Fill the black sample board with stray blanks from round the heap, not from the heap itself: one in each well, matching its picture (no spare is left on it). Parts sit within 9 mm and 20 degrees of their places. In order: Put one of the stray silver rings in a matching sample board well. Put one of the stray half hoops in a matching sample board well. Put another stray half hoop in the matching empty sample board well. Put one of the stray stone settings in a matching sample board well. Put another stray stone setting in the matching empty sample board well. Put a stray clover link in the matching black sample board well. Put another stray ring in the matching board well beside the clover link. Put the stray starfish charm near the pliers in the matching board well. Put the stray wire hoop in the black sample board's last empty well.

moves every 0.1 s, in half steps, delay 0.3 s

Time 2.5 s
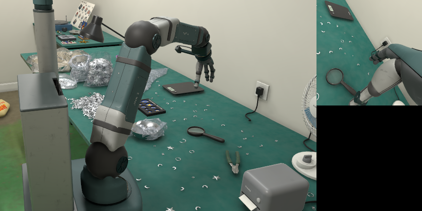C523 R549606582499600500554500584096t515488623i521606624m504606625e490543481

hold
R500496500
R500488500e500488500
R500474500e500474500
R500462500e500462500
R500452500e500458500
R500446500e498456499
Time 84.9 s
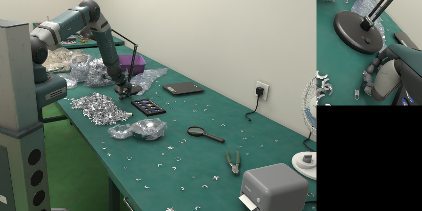C523 R457675696495600506561498579000t518535606i519553607m506544566e423547631

R500496500m500500501
R500492500
R500486500
R504474493
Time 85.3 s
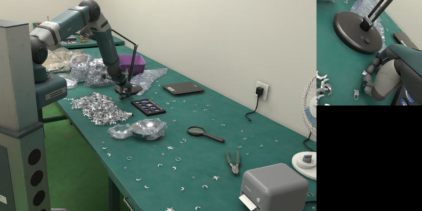C523 R457675696495600506561498579000t518535607i519553608m506544567e423546631

R510462482
R523460457498506499500
R537464432498510499500
R547474414497512497500
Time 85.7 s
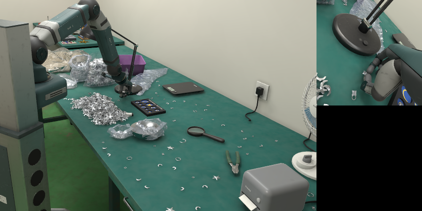C523 R458672696495600506561498579000t518536606i519553608m506544568e423543630

R550484409497514497500
R551492405496516499500
R554498403496516499500
R559502407496516499500
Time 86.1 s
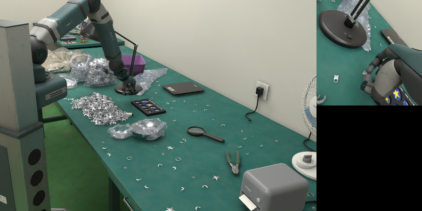C523 R464664683497600505566498575000t518536606i519553608m506544568e426535623

R567508414496516499500
R575514422496516499500
R581518432496516499500
R573518444496514499500
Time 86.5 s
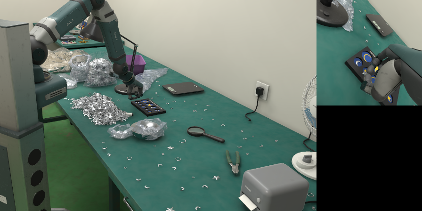C523 R474663666498600503573499568000t518536606i519553608m506544568e432531614

R556514458497510497500
R535510475
hold
hold
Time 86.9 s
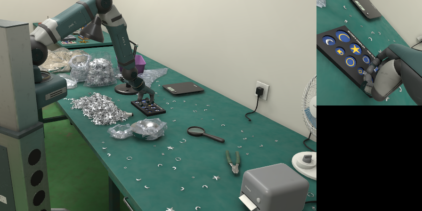C523 R489666651499600501581500559000t518536606i519553608m506544568e440534607

hold
R501506498
R501514498
R501518498
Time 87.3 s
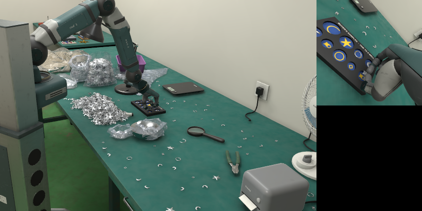C523 R495668646500600500582500557000t518536606i519553608m506544568e443536606

R501516498
R501508498
Ri500498499
Rt500501500i500499500
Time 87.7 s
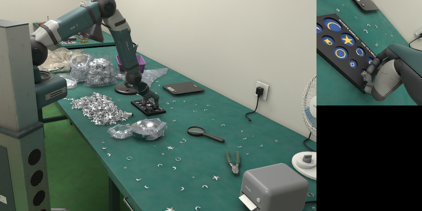C523 R495671646500600500582500557000t518536606i519553608m506544568e444537606

Rt500499500i500501500
Rt500496500i500504500
Rt500495500i500505500
Rt500498500i499506500m500500502
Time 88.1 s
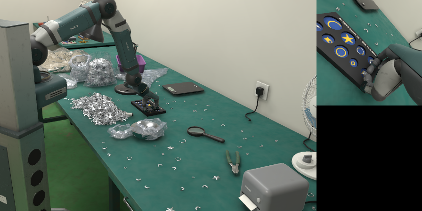C523 R495672646500600500582500557000t518536607i519553608m506544568e444538606

Rm500500504
Rt500501500m500500505
Rm500499503
Rm500500502
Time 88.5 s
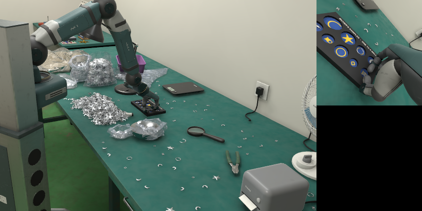C523 R495672646500600500582500557005t518532606i519559608m506544569e444538606

Rm500500502
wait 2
R500494500
R499486502
R500478515502502501500
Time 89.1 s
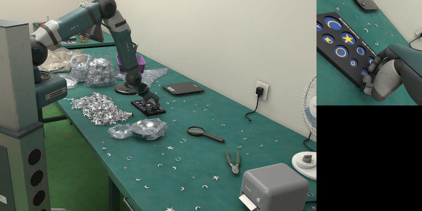C523 R495672646500600500582500557004t518533606i518561608m506543574e444538606

R500474534505502504500
R503474561507500504500
R505476583507500504500t500497500i499503500
R503484595509500505500
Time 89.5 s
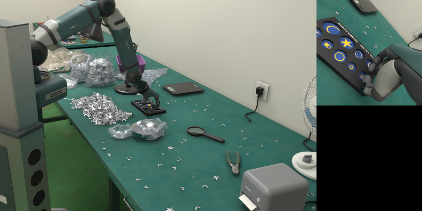C523 R495668648500600501583500556004t518533606i518561608m506543574e443537606

R502492599509500505500t500498500i500502500
R501500601511500505500
R503506603512502503500
R502514599511502505500
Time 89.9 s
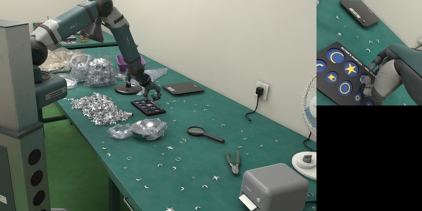C523 R496664665496600507583499556008t518530606i518563608m506543574e440537611

R502520590509502505500
R502522571509504505500
R499518552509506505500
R500510527
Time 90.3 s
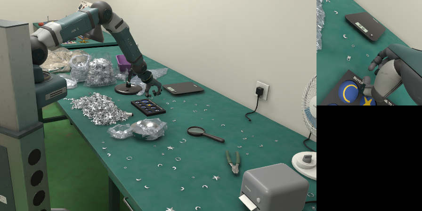C523 R497665684493599513583499555008t518530606i518564608m506543574e438546619

R500504508
hold
hold
R498502506510508503500t499496500i499504500
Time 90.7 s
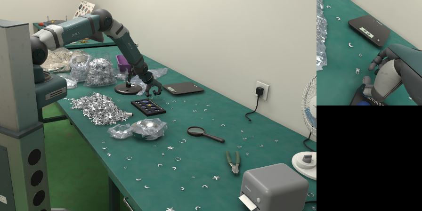C523 R497669696490598518585499553008t518530606i518564608m506543574e438555624

R496504513517518505500
R495506517522522509500t500497500
R494506519524524511500
R494514519524524511500
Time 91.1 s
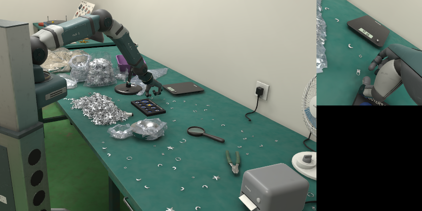C523 R497669696490597521586498551010t517529606i518565608m506543574e438555624

R495520515522522509500
R498520508517514507500
R499518502509508505500
R500514500
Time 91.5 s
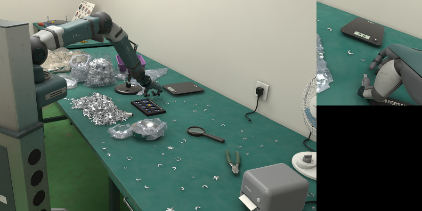C523 R495671702488591540594498533014t517526606i517568608m506543574e437558625

R500512500
hold
R501504498500500500500
Rt500505501i501495500
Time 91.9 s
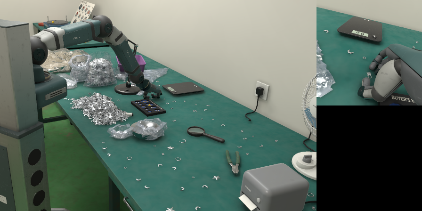C523 R495675702488588546596499528014t517526606i517568608m506543574e438562626

hold
Rt500504500i501495500
Rt499502500i500495500
Rt499502500i500495500
Rt499502500i500495500
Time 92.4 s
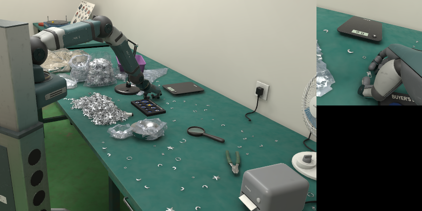C523 R495675702488588547596499527009t518529607i518564608m506543574e438562626

Rt500503500i501495500
Rt500504500i501495500
Ri501495500
Rt499501499i500498498m500500499
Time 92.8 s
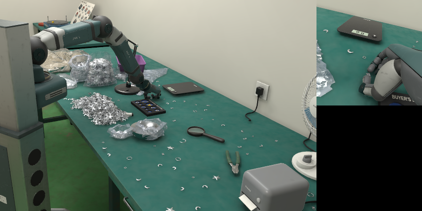C523 R495675702488588547596499527004t518532606i518558608m506543574e438562626

Rt499503498i500496497m500500497
R500502500t499503499i500497498
Rm500500497
Ri500500501m500500497
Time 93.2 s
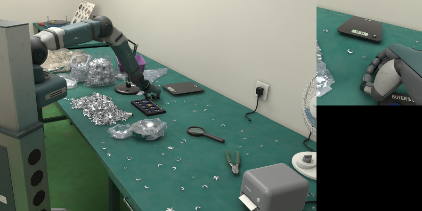C523 R495675702488588547596499527000t519535606i519553608m506543574e438562626

Rt500501500i500499500m500500497
Rt500502500i500498500m500500497
Rm500500497
Rt500503499i500498499m500500497
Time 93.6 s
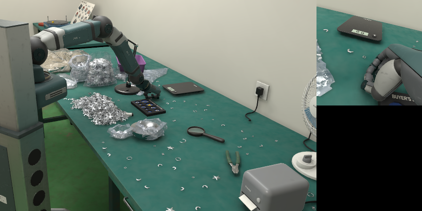C523 R495675702488588546596499527000t518537605i519551606m507543571e438562626

R500500500m500501498
R499498504492492498500t500502500i500498500
R500498508481482492500t500501500i500499500m500500501
R499498510476474491500
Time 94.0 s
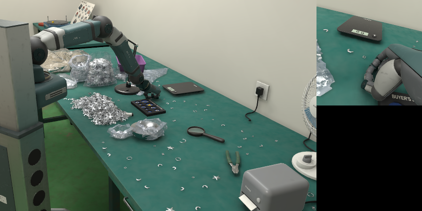C523 R495675702488588546596499528000t518538605i519550607m507544566e438562626

R497498510476472489500m500500502
R497498510478472489500
R497498510480474490500
R497500510481474488500
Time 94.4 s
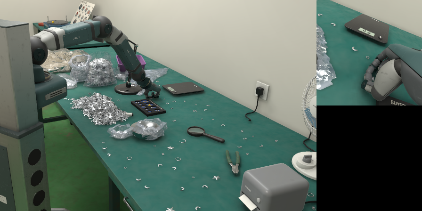C523 R495675703487594533591498541000t518538606i519550607m507544566e437563627

R495500509483472489500
R495500509483472487500
R497500510485474487500m500500501
R498500506490482491500
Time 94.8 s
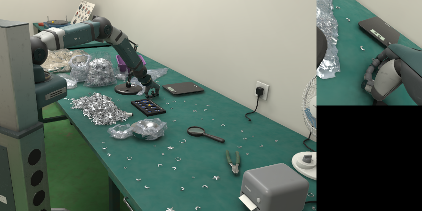C523 R495675704490598518583498556000t518538606i519550607m507544567e437564627

hold
Rt500501500i500501500m500500501
R500500500500500500500t499498500i499505500m500499503
Rt500495501i499509501m500499504
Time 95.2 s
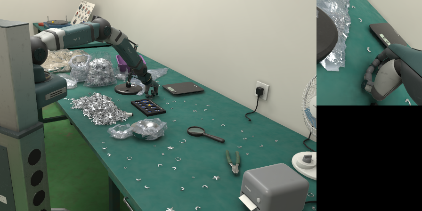C523 R494675706496600506571498571000t518538606i519550607m507544568e436565628

Ri499509501m500499504
Rm499500502
R500500500t500498500i499504500m499501502
Rt500498500
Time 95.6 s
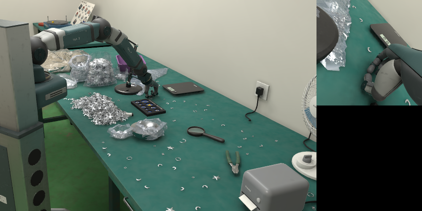C523 R494675706496600506571498571000t518535606i519557608m507543572e436565628

Ri500502500
Ri500501500
Rt500501500
Ri500499500
Rt500502499i500498499m500500499
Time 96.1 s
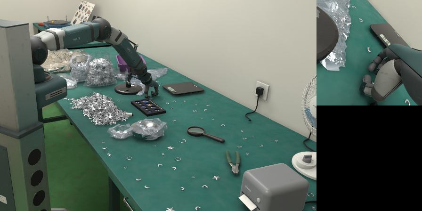C523 R494675706496600506571498571004t518533606i518562608m506544574e436565628

Rm500500497
R501490498502502501500t500499500i500499500m500500501
R502476494503506503500t500497501i500503501
R505472483505510506500t500496501m500500502
R509480471505514506500
R507488475505512504500
R503496488
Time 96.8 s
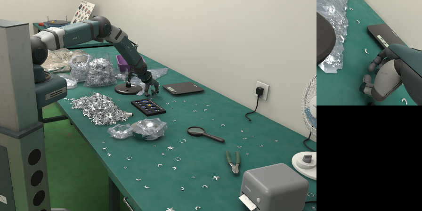C523 R494672705495600508573498569006t518532606i518562608m506544574e436563628

hold
hold
R506500487500502500500
R509500476500504500500
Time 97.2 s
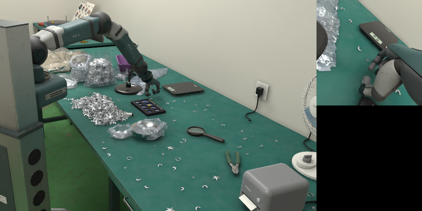C523 R495670701494599511577498564008t518530606i518564608m506544574e436558626

R511498470500504500500
R511498470500504500500
R506500479
hold
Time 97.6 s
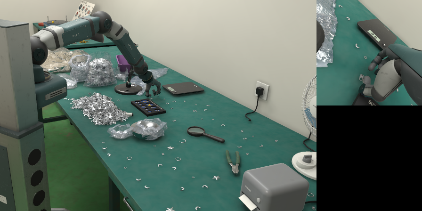C523 R496670699494599511578498563008t518530606i518564608m506544574e437557625

hold
hold
R495502511502500501500t499496500i499503500
R487506521504500499500
R482514524506500500500
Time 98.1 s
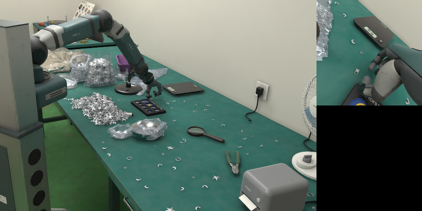C523 R498670694494599511579498561008t518530606i518564608m506544574e438555624

R486522519506500500500
R493524510
R497522503
R498518499
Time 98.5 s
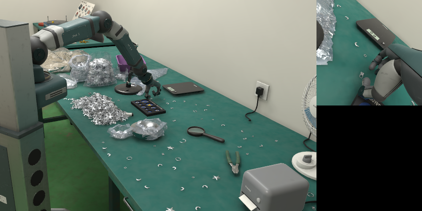C523 R496671697494599513579496561013t517527606i517566608m506544574e437557625

Rt499501500
Rt499505500i501494500
hold
Ri501494499
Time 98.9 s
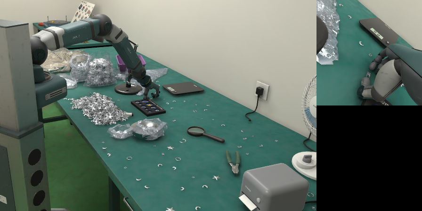C523 R495675699495599515579495561014t518526606i517567608m506544574e437561626

Ri500494499
Rt498503500i500495500
Rt498503500i500495500
Ri500497500
